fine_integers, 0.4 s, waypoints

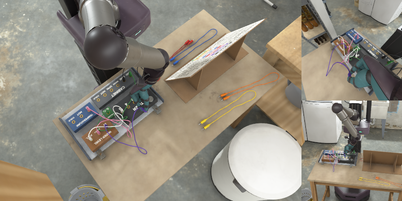R 345 -52 140, 58 -23 -78, -75 -52 -40, 0, tips 13 37 125, 16 58 127, 7 45 63, -10 43 56, -22 42 51. Base. Camera 696 -234 1149, -33 21 -92, 63 77 -5
34547,-5234,13972,-24581,14758,-9864,0,1318,3692,12478,1561,5755,12667,665,4514,6293,-985,4276,5635,-2221,4156,5067,0,0,0

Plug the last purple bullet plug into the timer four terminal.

27350,-7287,12895,-28652,16055,-9393,0,1618,5489,11871,1859,3881,11985,662,4512,6279,-1010,4248,5663,-2196,4158,5055,16,-1,-1
